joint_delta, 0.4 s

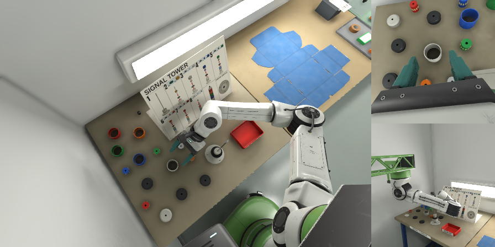R joints 74 73 -104 112 -72 57 -62, 701 54 86, 1 70 -71, 100 -1 -1, 65. Torso joints 354. Base. Camera 602 138 860, 22 -25 -94, -70 -72 2

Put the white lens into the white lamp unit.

R479489485506472474526500 B500500500
